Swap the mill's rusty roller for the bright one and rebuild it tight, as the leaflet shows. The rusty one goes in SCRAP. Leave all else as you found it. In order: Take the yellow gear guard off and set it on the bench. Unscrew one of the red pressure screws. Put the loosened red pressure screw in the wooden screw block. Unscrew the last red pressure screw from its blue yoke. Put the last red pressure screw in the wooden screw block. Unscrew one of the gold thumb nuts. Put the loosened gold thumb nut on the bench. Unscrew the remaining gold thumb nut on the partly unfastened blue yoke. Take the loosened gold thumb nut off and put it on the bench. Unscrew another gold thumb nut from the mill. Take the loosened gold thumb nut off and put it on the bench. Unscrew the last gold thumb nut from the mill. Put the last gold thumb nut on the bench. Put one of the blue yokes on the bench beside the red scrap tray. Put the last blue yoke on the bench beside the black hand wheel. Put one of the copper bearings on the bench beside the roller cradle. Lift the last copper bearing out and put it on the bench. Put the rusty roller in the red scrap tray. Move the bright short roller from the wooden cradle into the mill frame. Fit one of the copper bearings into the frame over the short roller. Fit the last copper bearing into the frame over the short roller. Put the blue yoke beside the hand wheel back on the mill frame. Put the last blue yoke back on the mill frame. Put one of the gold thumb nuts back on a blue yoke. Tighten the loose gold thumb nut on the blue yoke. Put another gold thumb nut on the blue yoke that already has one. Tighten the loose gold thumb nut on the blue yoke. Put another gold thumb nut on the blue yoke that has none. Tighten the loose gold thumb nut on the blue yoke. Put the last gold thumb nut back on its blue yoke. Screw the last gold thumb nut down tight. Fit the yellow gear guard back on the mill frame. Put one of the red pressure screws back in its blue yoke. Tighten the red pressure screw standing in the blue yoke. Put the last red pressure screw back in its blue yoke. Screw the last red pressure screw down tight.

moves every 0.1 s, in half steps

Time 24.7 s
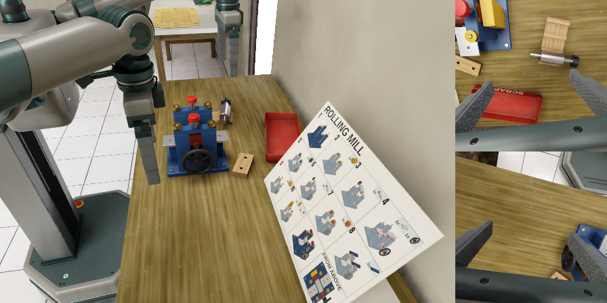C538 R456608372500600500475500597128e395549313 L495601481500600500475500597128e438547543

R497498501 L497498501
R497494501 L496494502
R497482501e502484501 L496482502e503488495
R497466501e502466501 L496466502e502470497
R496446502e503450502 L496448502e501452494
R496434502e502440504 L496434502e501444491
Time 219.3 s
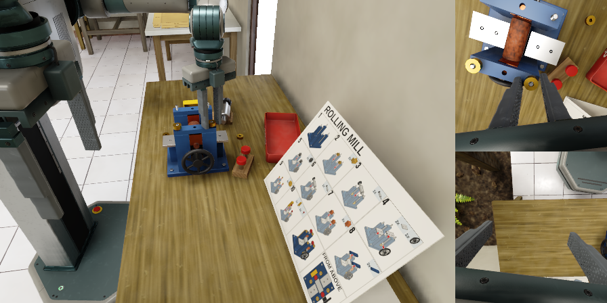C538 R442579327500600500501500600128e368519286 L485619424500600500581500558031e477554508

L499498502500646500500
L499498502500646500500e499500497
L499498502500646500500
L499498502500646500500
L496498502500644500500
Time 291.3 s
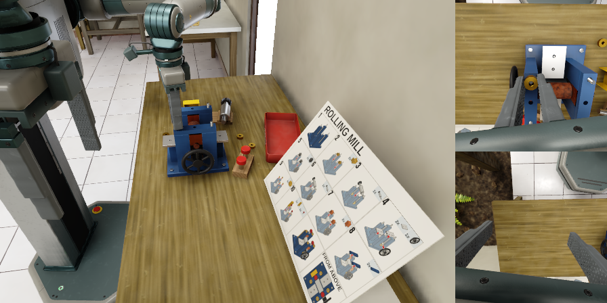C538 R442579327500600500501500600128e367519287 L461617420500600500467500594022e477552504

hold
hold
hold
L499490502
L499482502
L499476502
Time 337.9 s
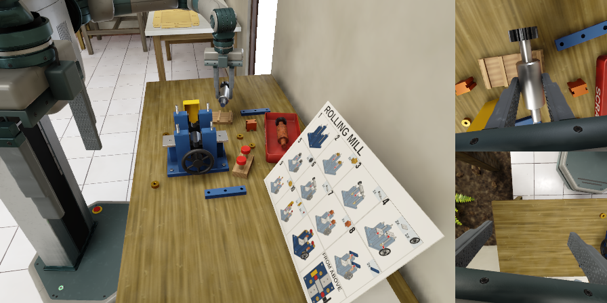C538 R442579327500600500501500600128e367521288 L492634496500600500600500494037e455563573

L474366429500492500500e534428448
L468372415501492498500e540428438
L463382403501492498500e544434424
L461388395500490500500e544432415
L456402387500490500500e544436403
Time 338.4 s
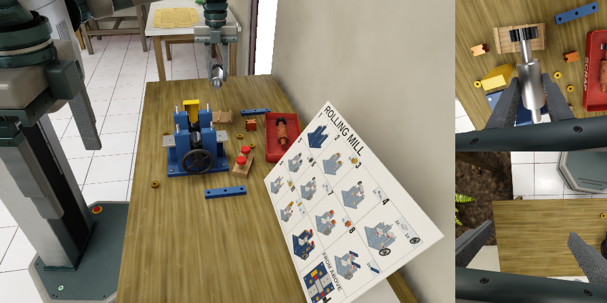C538 R442579327500600500501500600128e367520287 L486610479500600500600500500037e462549560

L456410380500488500500e542438395
L453424374500488500500e540442387
L451440368500488500500e537448376
L449468364500488500500e534466372
L451500368500486500500e531484370
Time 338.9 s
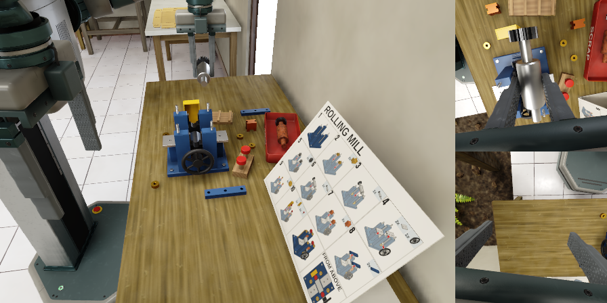C538 R442579327500600500501500600128e367520287 L477596453500600500600500509037e470537537

L457546386498488499500e528518387
L466584411498490499500e524546410
L478608446e519568442
L487610474e514570471
L494590494500500500500e509560484
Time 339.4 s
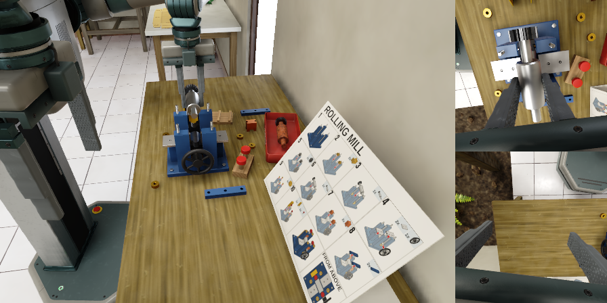C538 R442579327500600500501500600128e367520288 L471610435500600500599500515037e475545520

L495566501e505542491
L496534502e503524495
Le501510494
hold
hold
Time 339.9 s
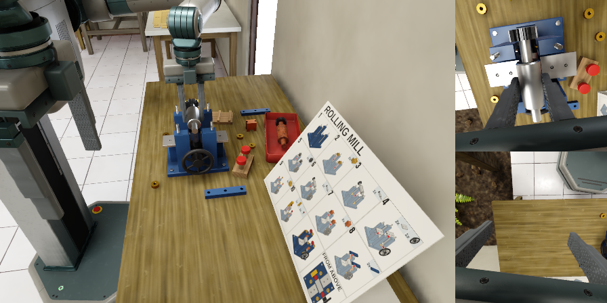C538 R442579327500600500501500600128e367520287 L471622434500600500599500515037e476551519

L498494503
hold
L498494503
L498496503
L497498505
L498502503
L498506503
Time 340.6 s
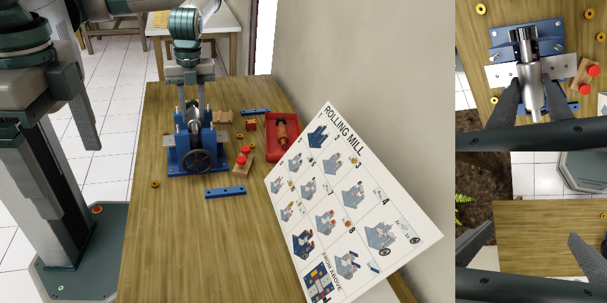C538 R442579327500600500501500600128e367520287 L471622435500600500599500515037e476552520

L498508503
L496508502
L496508502
L496506502
L498508503
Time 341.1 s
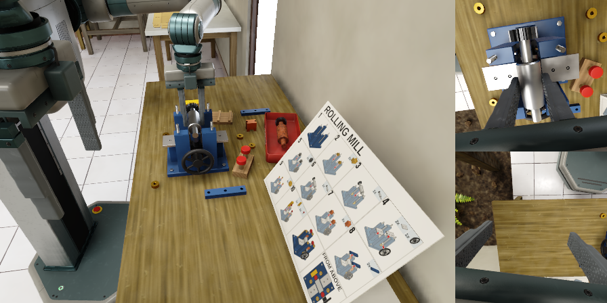C538 R442579327500600500501500600128e367520287 L471625435500600500599500515037e476554520

L499506502
L499508502
L497508501
L496508502
L496508502
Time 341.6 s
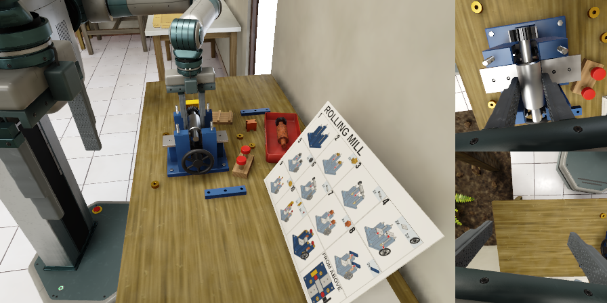C538 R442579327500600500501500600128e367520287 L471629435500600500599500515037e476556520

L496506502
L499508502
L499508502
L499508502
L496508502
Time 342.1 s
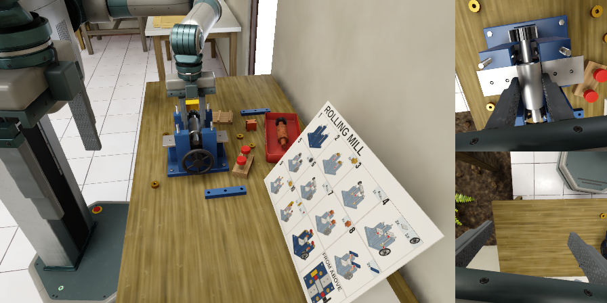C538 R442579327500600500501500600128e367520287 L471632435500600500599500515037e476558520

L496508502
L496508502
L496508502
L499506502e500502496
L499506502e500500496
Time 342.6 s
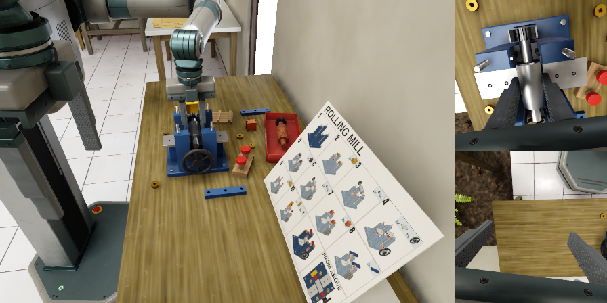C538 R442579327500600500501500600128e367520287 L471635435500600500599500515037e476560519

hold
hold
hold
L499494502
hold
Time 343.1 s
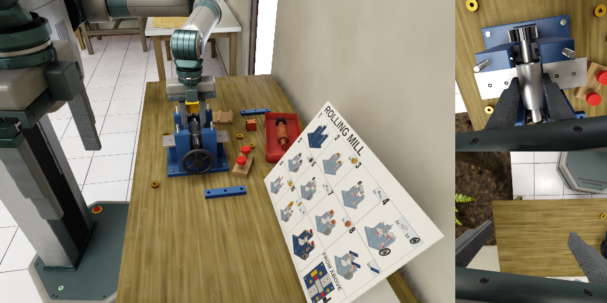C538 R442579327500600500501500600128e367520287 L471635435500600500599500515037e476559519

hold
hold
L496492502
hold
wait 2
L499498502500500500516
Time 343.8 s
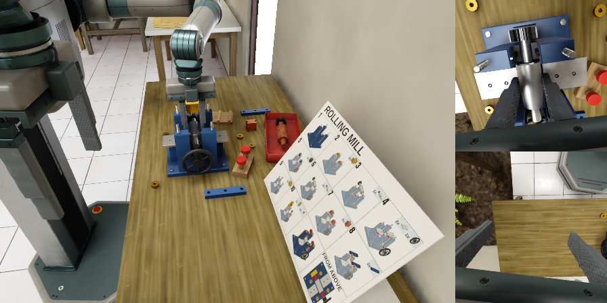C538 R442579327500600500501500600128e367520287 L471635435500600500599500515037e476559519

hold
hold
hold
hold
L496488502
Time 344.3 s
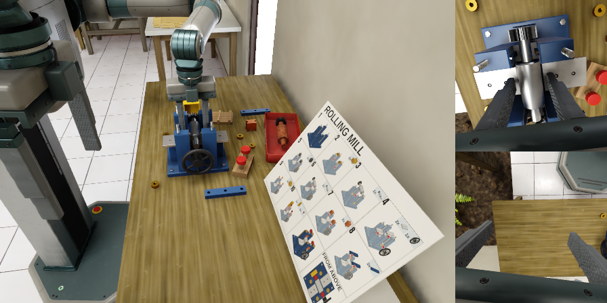C538 R442579327500600500501500600128e367520287 L471635435500600500599500515053e476559519

L496470502
L498436503
L501406505500502500500
L512382516500514500500
L527372529500528500500
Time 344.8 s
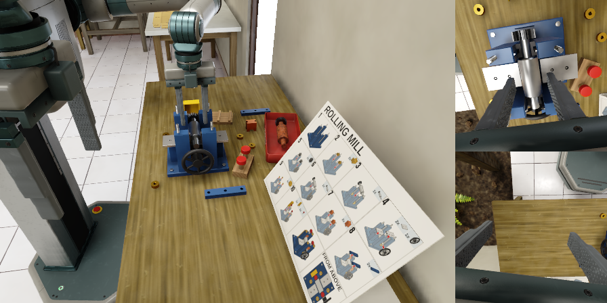C538 R442579327500600500501500600128e367520287 L472622435500600500599500513053e476552520

L551392555500552500500
L575424578500574500500
L591472594500590500500e484502581
L599508601500598500500e484524581
L598540602500600500500e485538570
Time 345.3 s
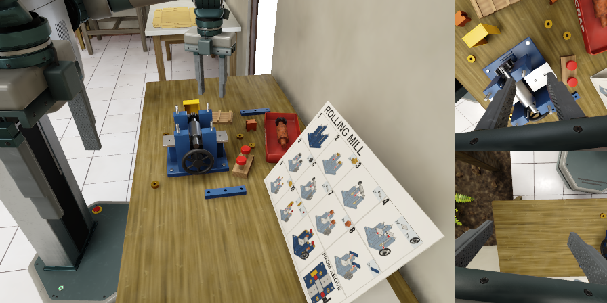C538 R442579327500600500501500600128e367520287 L486608450500600499594500465053e473546534

L596558599501598498482
L591572594501592498500
L587582589501588498500
L583592584501584498500
L578600582499580497500
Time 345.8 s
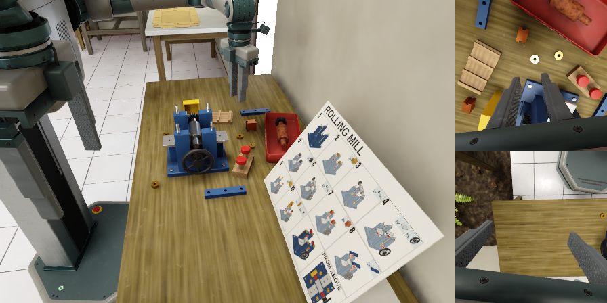C538 R442579327500600500501500600128e367520287 L504621467499600500558501419035e470557546

L568606571499570497500
L557608561499558497500e492554514
L539596541501542498500
L523576525
L507546511499512497500
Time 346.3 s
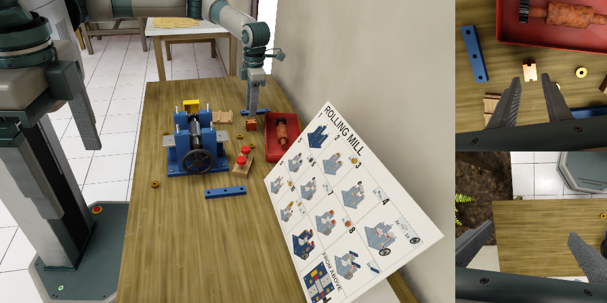C538 R442579327500600500501500600128e367520287 L517644480499600500517500401035e468568549

L501524505
hold
hold
hold
L497514501
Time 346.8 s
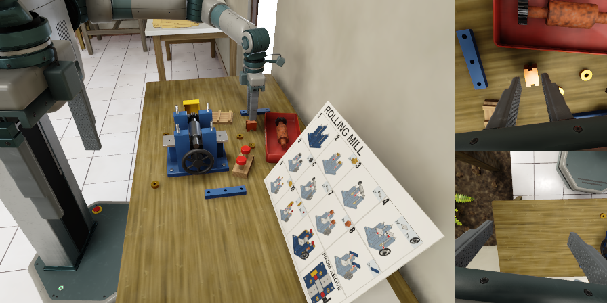C538 R442579327500600500501500600128e367520287 L517647480500600500515500401035e468570549

L497530501
L497544501
L499544502
L499530502
hold
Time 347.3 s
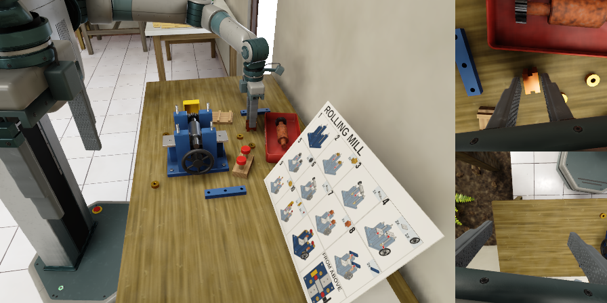C538 R442579327500600500501500600128e367520287 L517654480500600500515500401035e467574548

hold
hold
L499498502500500500479
hold
hold
hold
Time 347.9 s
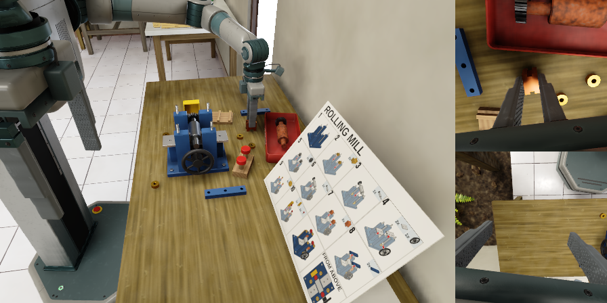C538 R442579327500600500501500600128e367520287 L517655480500600500515500401024e467574548

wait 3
L497480501
L497460498
L487426486
L475404472e509450492
L457384450e515440478
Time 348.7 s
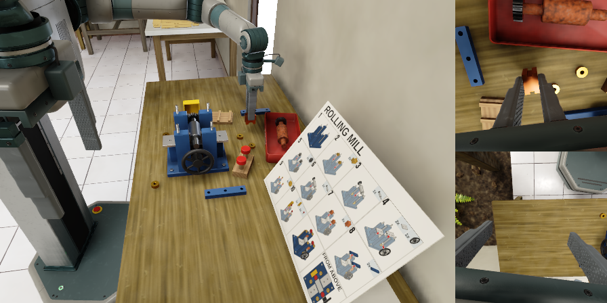C538 R442579327500600500501500600128e367520287 L516646478500600500515500401024e468570549

L445378431e517432471
L434380418
L427384410
L423388405
L421394401
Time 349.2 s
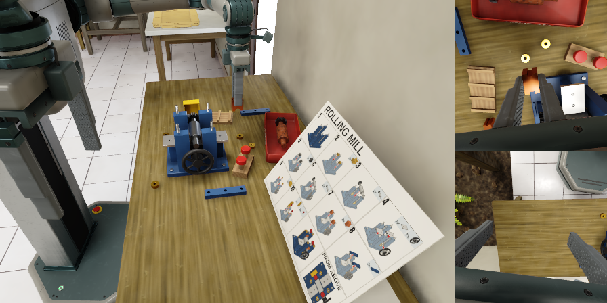C538 R442579327500600500501500600128e367520288 L503622462500600500515500401024e471556541

L418402398
L416408394e517440415
L411416389
L409428385
L405454383
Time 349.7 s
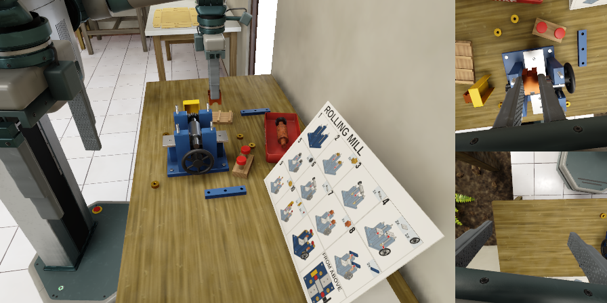C538 R442579327500600500501500600128e367520287 L485603437500600500515500401024e475545523

L409482385
L427530410
L450568442e506536441
L475582474
L490570494
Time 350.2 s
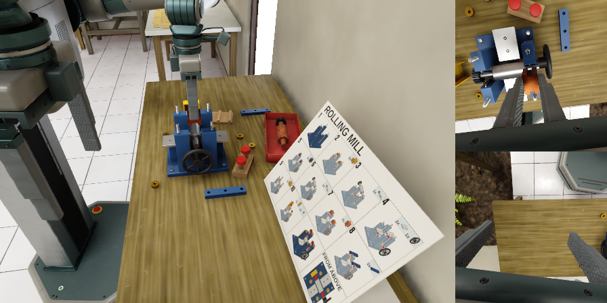C538 R442579327500600500501500600128e367519287 L473610422500600500515500401024e476547507

L497540501
L497518501
hold
hold
hold
hold
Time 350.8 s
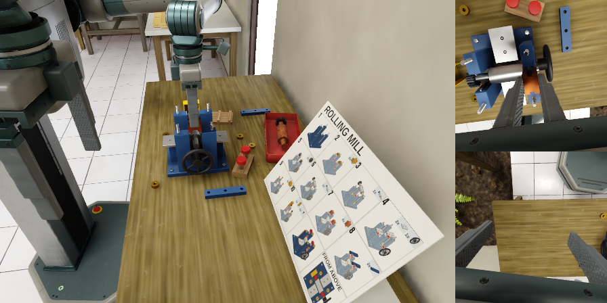C538 R442579327500600500501500600128e367520287 L473616422500600500515500401024e476550507

L498498503
hold
L496502502
L498506503
L498510503
L498512503
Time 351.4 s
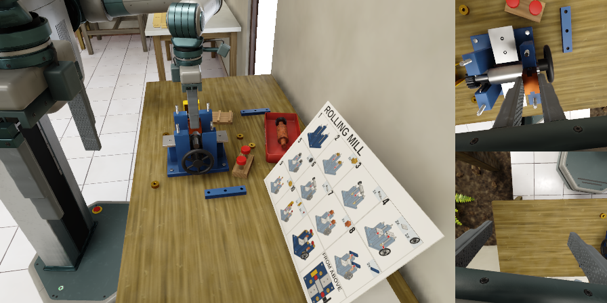C538 R442579327500600500501500600128e367520287 L473617422500600500515500401024e476551507

L496512502
L496512502
L497512501
L497512501
L499512502
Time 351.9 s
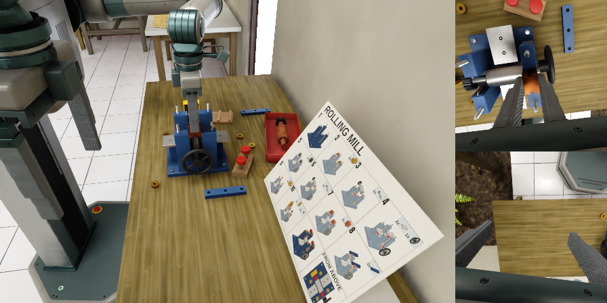C538 R442579327500600500501500600128e367520287 L473621422500600500515500401024e477553507

L499512502
L499512502
L497512501
L496512502
L496512502
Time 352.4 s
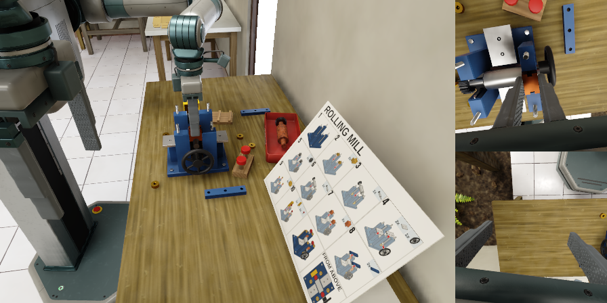C538 R442579327500600500501500600128e367520287 L473624422500600500515500401024e477555507

L498512503
L499512502
L499512502
L499512502
hold
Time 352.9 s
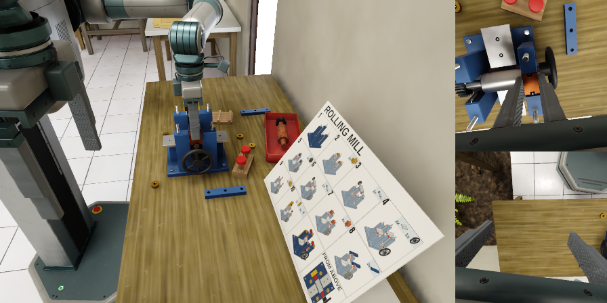C538 R442579327500600500501500600128e367520287 L473626422500600500515500401024e477557507

hold
hold
L498502503500500500510
hold
hold
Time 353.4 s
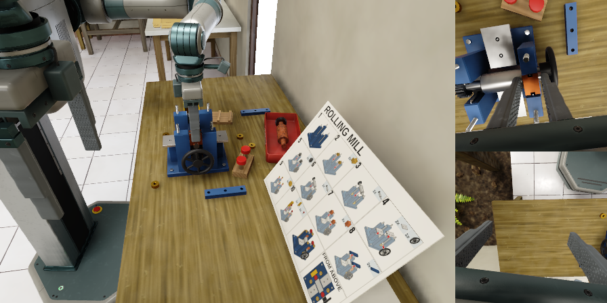C538 R442579327500600500501500600128e367520287 L473627422500600500515500401034e477558507

L497498501
L497490501
L497470501
L493444508
L484416521e497442517
L470400540e495436532
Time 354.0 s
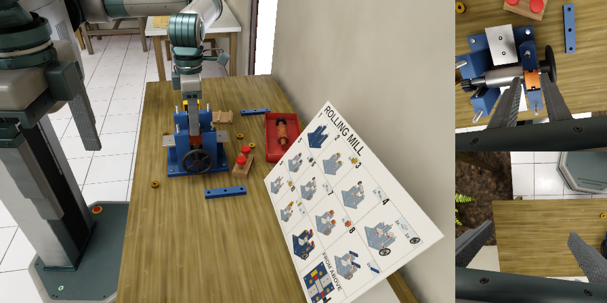C538 R442579327500600500501500600128e367520287 L472620423500600500515500401034e477553508

L452400567e492434558
L439414594
L433436616
L434458628
L437480637
